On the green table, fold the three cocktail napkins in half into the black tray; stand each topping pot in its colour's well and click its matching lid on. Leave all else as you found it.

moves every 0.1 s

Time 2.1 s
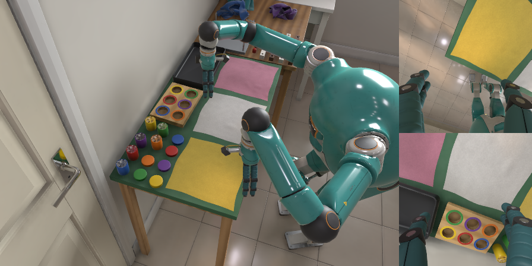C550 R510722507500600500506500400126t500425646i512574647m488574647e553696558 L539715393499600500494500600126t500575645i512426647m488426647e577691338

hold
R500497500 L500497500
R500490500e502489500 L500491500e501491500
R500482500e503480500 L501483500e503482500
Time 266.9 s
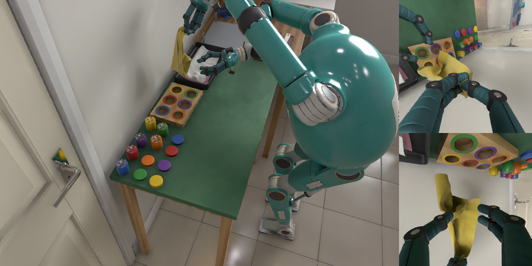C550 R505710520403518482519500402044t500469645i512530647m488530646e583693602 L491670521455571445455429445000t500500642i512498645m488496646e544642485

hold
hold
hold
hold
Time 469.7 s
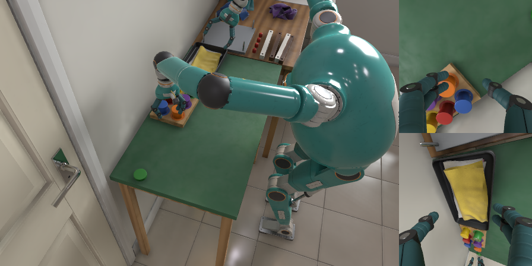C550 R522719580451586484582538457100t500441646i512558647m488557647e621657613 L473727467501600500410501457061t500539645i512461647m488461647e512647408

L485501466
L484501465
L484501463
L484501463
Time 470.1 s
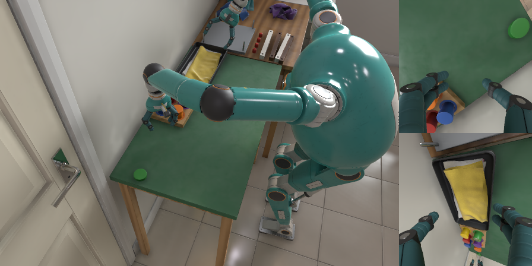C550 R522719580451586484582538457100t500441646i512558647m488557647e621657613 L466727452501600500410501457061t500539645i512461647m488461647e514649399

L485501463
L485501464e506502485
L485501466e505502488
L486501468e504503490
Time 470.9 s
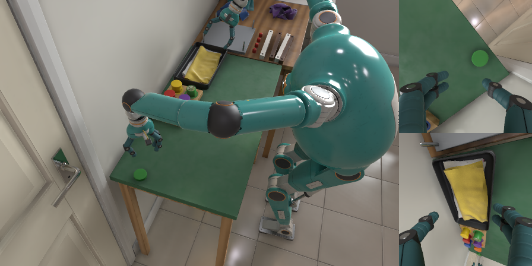C550 R522719580451586484582538457100t500441646i512558647m488557647e621657613 L454729423500600500410500457061t500539645i512461647m488461647e517653389

L492512481
L493517484500500500500
L494521486
L495522487
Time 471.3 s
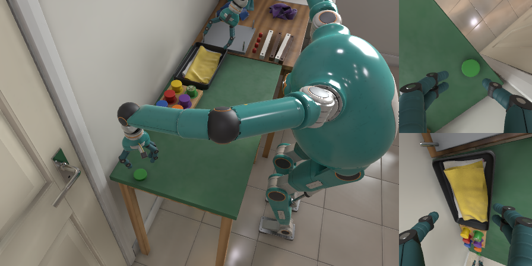C550 R522719580451586484582538457100t500441646i512558647m488557647e621657613 L451735416500600500410500457061t500539645i512461647m488461647e517657388

L496520489
L496516491
L498510495
hold
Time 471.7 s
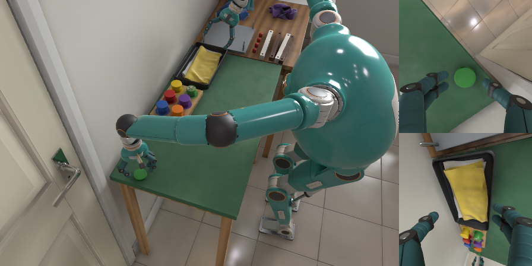C550 R522719580451586484582538457100t500441646i512558647m488557647e621657613 L449742412500600500410500457061t500539645i512461647m488461647e516661388

hold
hold
hold
L500501501
L500503502
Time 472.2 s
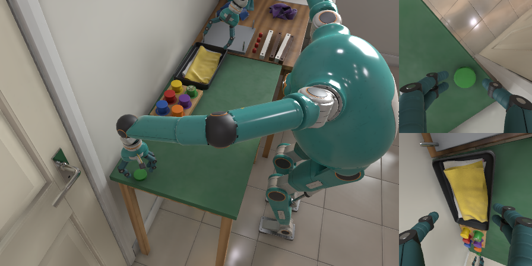C550 R522719580451586484582538457100t500441646i512558647m488557647e621657613 L449743412500600500410500457061t500539645i512461647m488461647e516661388

L500505502
L499505501
L500506501
L500506501
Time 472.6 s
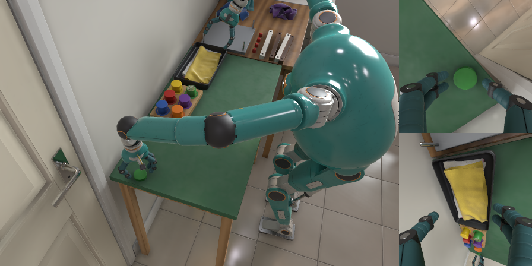C550 R522719580451586484582538457100t500441646i512558647m488557647e621657613 L449745413500600500410500457061t500539645i512461647m488461647e515662389

L500506500
L500506500
L500505500
L500504500
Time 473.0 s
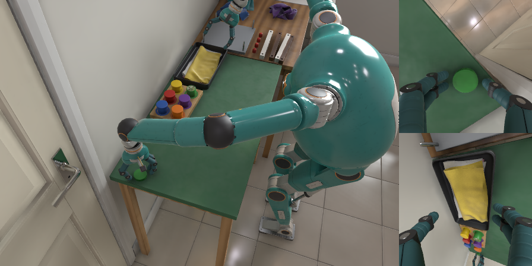C550 R522719580451586484582538457100t500441646i512558647m488557647e621657613 L449748413500600500410500457061t500539645i512461647m488461647e515664389

hold
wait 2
Lt500495500i500505500m500505500
hold
Lt500495500i500505500m500505500
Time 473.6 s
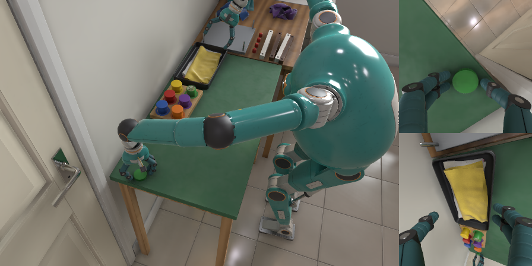C550 R522719580451586484582538457100t500441646i512558647m488557647e621657613 L449748413500600500410500457053t500535645i512466647m488465647e515664389

Lt500495500i500505500m500505500
Lt500495500i500505500m500505500
Lt500496500i500505500m500505500
Lt500496500i500505500m500505500
Lt500499500i500505500m500505500
Lt500495499i500504499m500504499
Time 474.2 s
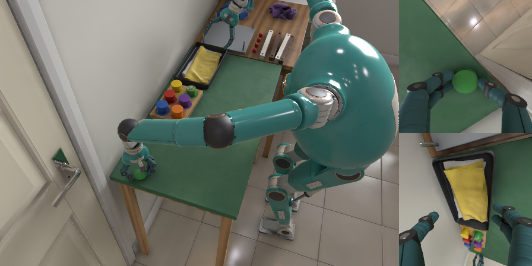C550 R522719580451586484582538457100t500441646i512558647m488557647e621657613 L449748413500600500410500457043t500531645i512472647m488471647e515664389

Lt500481494i500514496m500513496
Lt500469488i500522493m500522493
Lt500466485i500525491m500525491
Li500527491m500526491
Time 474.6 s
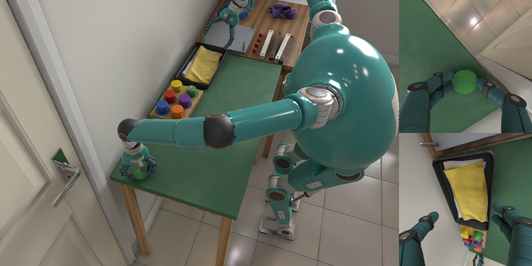C550 R522719580451586484582538457100t500441646i512558647m488557647e621657613 L449748413500600500410500457039t500528644i512472646m488472646e515664389

hold
hold
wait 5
L500493500
L500487500
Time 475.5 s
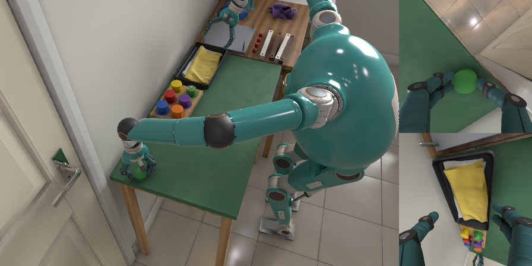C550 R522719580451586484582538457100t500441646i512558647m488557647e621657613 L449746413500600500410500457038t500528644i512472646m488472646e515663389

L500483501
L500482502
L501479505e503487501
L503477508
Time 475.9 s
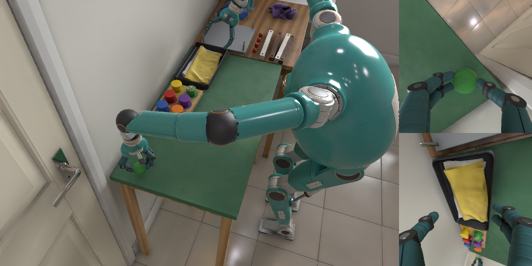C550 R522719580451586484582538457100t500441646i512558647m488557647e621657613 L449737415500600500410500457038t500528644i512472646m488472646e516659388

L506476513
L507478517
L508482519
L509488521
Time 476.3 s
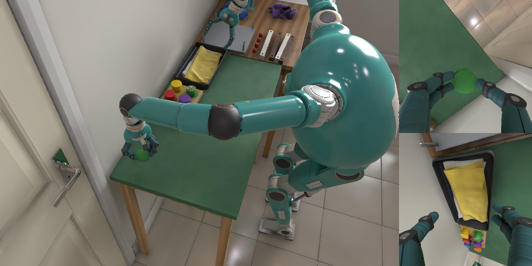C550 R522719580451586484582538457100t500441646i512558647m488557647e621657613 L453729422500600500410500457038t500528644i512472646m488472646e517654388

L509493522
L509497523
L510499525
L511499527
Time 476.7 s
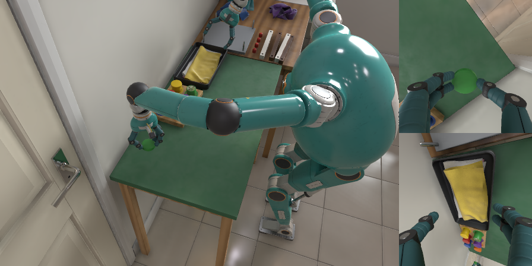C550 R522719580451586484582538457100t500441646i512558647m488557647e621657613 L457727432500600500410500457038t500528644i512472646m488472646e517652391

L512499529
L513499530
L514499532e496494514
L514499533e496493516
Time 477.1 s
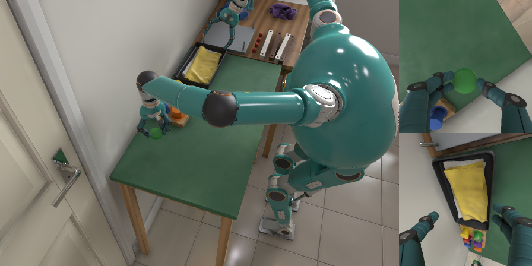C550 R522719580451586484582538457100t500441646i512558647m488557647e621657613 L463727446500600500410500457038t500528644i512472646m488472646e515650395

L514499534e496494517
L515500535
L516500536
L516499537501500500500
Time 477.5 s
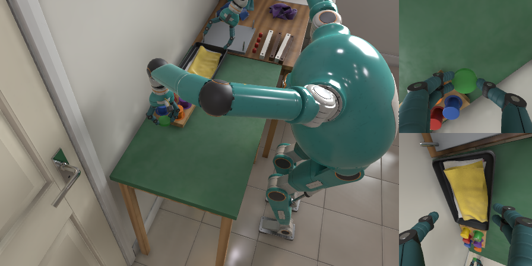C550 R522719580451586484582538457100t500441646i512558647m488557647e621657613 L470727462500600500410500457038t500528644i512472646m488472646e513648404

L515499537
L515499536
L515499536
L515500536
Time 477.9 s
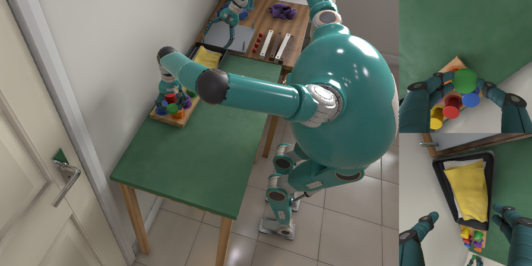C550 R522719580451586484582538457100t500441646i512558647m488557647e621657613 L477726477500600500410500457038t500528644i512472646m488472646e512647414

L515500535e499496526
L514499533
L514499532
L513500530
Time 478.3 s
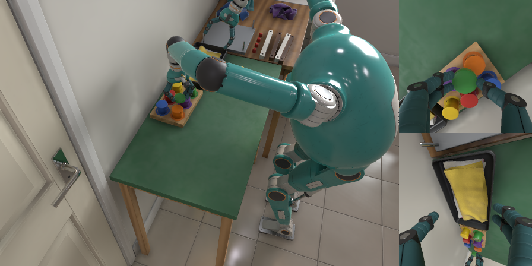C550 R522719580451586484582538457100t500441646i512558647m488557647e621657613 L483726492500600500410500457038t500528644i512472646m488472646e511646425

L512500528
L512500527
L511500525
L510500524
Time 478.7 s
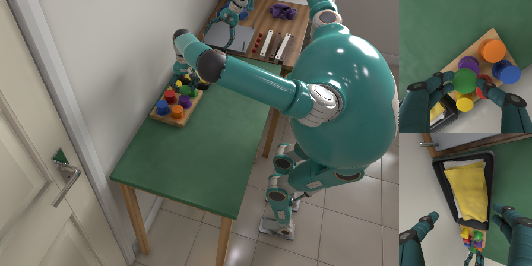C550 R522719580451586484582538457100t500441646i512558647m488557647e621657613 L488726504500600500410500457038t500528644i512472646m488472646e512647435

L509500521
L508501519
L507504517
L506508515
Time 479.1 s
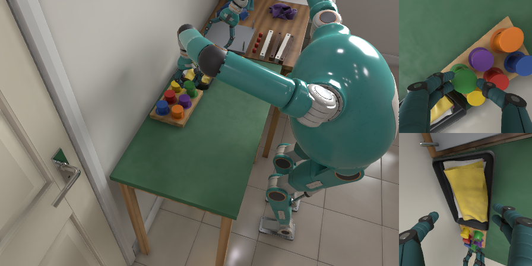C550 R522719580451586484582538457100t500441646i512558647m488557647e621657613 L492727512500600500410500457038t500528644i512472646m488472646e513648443

L505511513
L505511510
L503506505
L501502502
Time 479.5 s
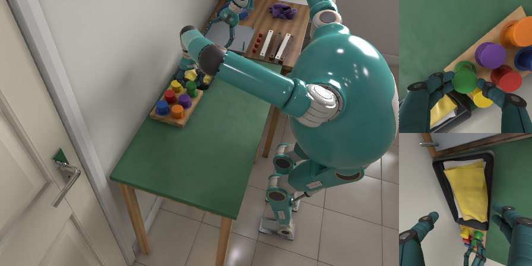C550 R522719580451586484582538457100t500441646i512558647m488557647e621657613 L493731515500600500410500457038t500528644i512472646m488472646e513651447

hold
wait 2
L500501500500500499500
L500502501
L500505501
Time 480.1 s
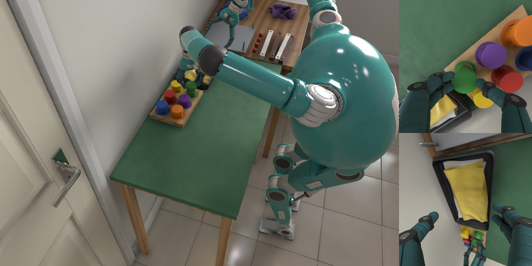C550 R522719580451586484582538457100t500441646i512558647m488557647e621657613 L493731516501600500410501457038t500528644i512472646m488472646e513651447

L500507500
L500507500
L500506500
L500505500
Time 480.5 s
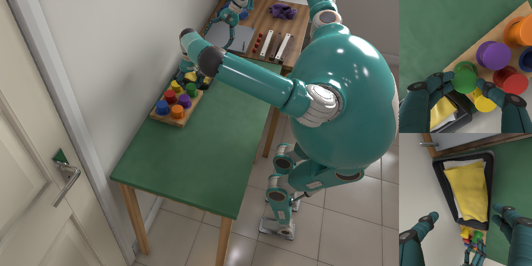C550 R522719580451586484582538457100t500441646i512558647m488557647e621657613 L493734516501600500410501457038t500528644i512472646m488472646e513653448

L500504500
L500504500
L500504500t500468487i500527490m500527491
L500505500
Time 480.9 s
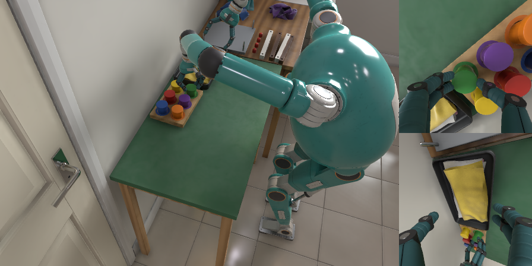C550 R523719580451586484582538457100t500441646i512558647m488557647e621657613 L493735516501600500410501457038t500528644i512472646m488472646e513654448

L500507500
L500508500
L500509499
hold
L500508500499500499500
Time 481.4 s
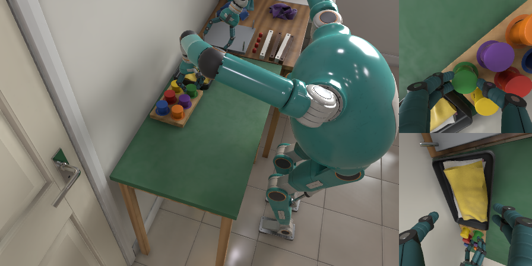C550 R523719580451586484582538457100t500441646i512558647m488557647e621657613 L493736516501600501410501457038t500528644i512473646m488472646e512654448

hold
hold
L500504500
L500500500
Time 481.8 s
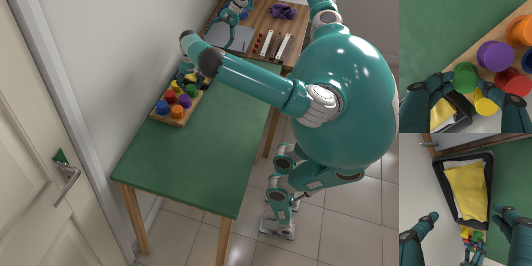C550 R523719580451586484582538457100t500441646i512558647m488557647e621657613 L493736516501600500410501457038t500528644i512473646m488472646e512654448

L500496500
L500493500
L500492500
L500493500
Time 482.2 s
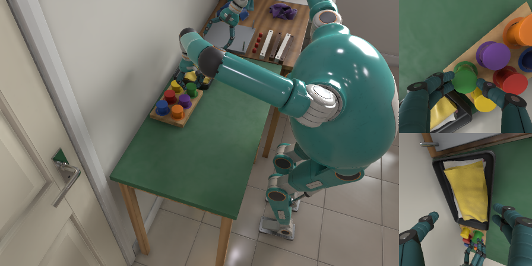C550 R522719580451586484582538457100t500441646i512558647m488557647e621657613 L493733516501600500410501457038t500528644i512473646m488472646e513653448

hold
L500499500
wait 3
L500501500
L500503500e501499503
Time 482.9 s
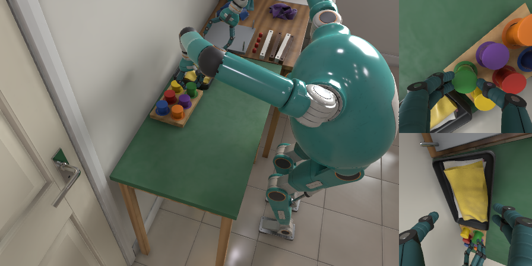C550 R522719580451586484582538457100t500441646i512558647m488557647e621657613 L493733516501600500410501457038t500528644i512473646m488472646e513653448

L500506500
L500506500
L500507499
L500505500
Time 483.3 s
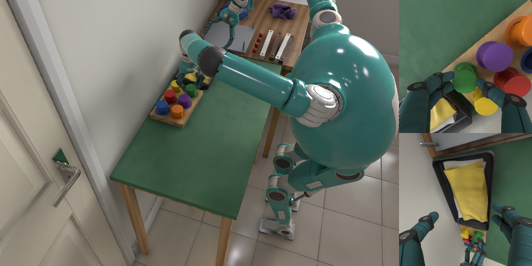C550 R522719580451586484582538457100t500441646i512558647m488557647e621657613 L493736515501600500410501457038t500528644i512473646m488472646e513653448

hold
L500502500
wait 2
L500501500t500483495i500514496m500514496
L500500500t500499500i500501500m500501500
Lt500501500i500499500m500499500
L500500500t500502500i500498500m500498500
Lt500503500i500497500m500497500
Lt500508500i500492500m500492500
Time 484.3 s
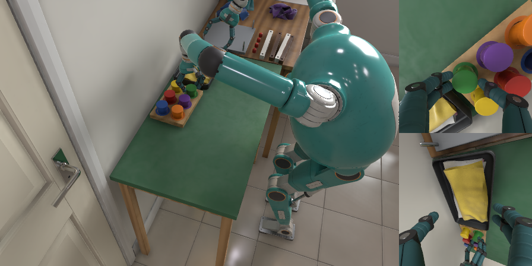C550 R522719580451586484582538457100t500441646i512558647m488557647e621657613 L493736515501600500410501457046t500532645i512469646m488469646e513653448

Lt500510500i500491500m500491500
Lt500506500m500494500
Lm500497500
L500499500t500501501i500499500
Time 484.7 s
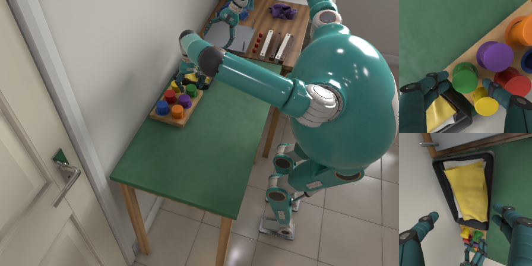C550 R522719580451586484582538457100t500441646i512558647m488557647e621657613 L493736515501600500410501457061t500539645i512461646m488462646e513653448

R501498499 L500492500
R502495498 L500483500
R503493498 L501479499
R504493497 L502480496500499500500
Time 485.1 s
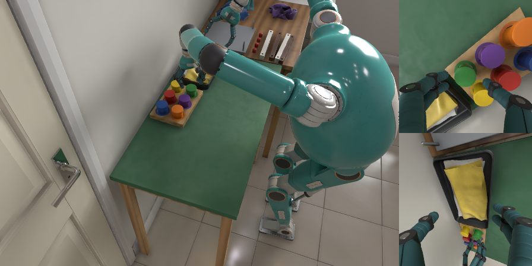C550 R523716580451586484582538457100t500441646i512558647m488557647e622657613 L494728515501600500410501456062t500540646i512461646m488461646e513650447

R505492497 L507481487500497501500
R505492496 L513483478501496501500
R506492495 L515486473501496501500
R506492495 L515490471501496500500
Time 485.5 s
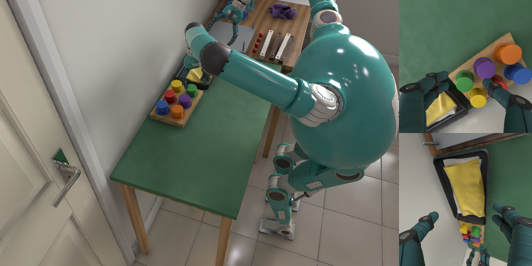C550 R526713578451586484582538457100t500441646i512558647m488557647e624656613 L499722505499600501413500451062t500540646i512461646m488461646e514642437

R507493495 L516492471501495500500
R507493494 L516493470500495501500
R508493494 L516493468500495501500
R509493493 L516494467501495500500e508487467
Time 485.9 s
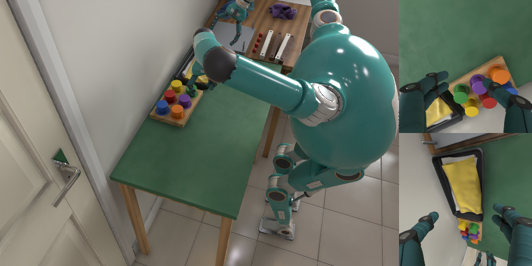C550 R529710575451586484582538457100t500441646i512558647m488557647e627655613 L506719492498600503417500445062t500540646i512461646m488461646e516636423

R509493493 L517495466501494500500
R509493493 L517495466501494500500
R509494493 L516495466501495501500
R510495492 L516496466500495501500
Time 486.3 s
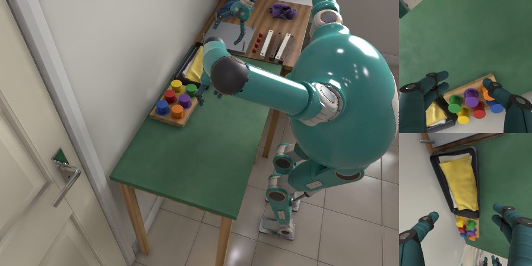C550 R533707572451586484582538457100t500441646i512558647m488557647e630654612 L513717476496600505422500438062t500540646i512461646m488461646e520632407

R510495492 L515497466500495500500
R509496493 L515498467501496500500
R509497493 L514498468501496501500e512510463
R509497493 L513498470500496501500e512512465
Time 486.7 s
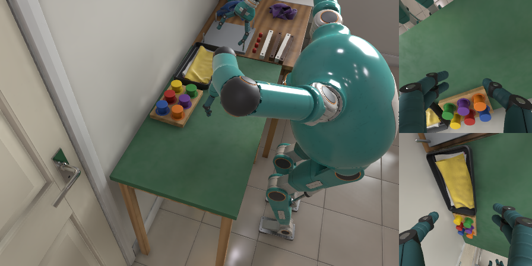C550 R538705569451586484582538457100t500441646i512558647m488557647e632653612 L520716462495600506426500433062t500540646i512461646m488461646e526634390

R508497494 L512499472500496500500e514510469
R507498495 L511499474500496500500
R507499495 L509499478500497500500
R506499496 L507500482500498500500
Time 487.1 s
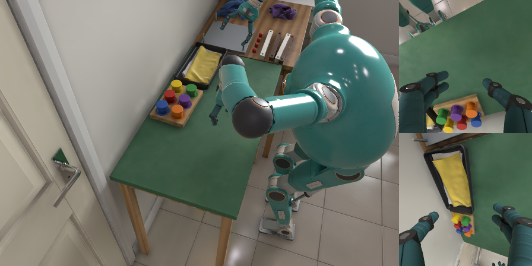C550 R541705566451586484582538457100t500441646i512558647m488557647e635653611 L524716452494600507429501429062t500540646i512461646m488461646e532638377

R503500497 L504500489
hold
L500500500
R500500501
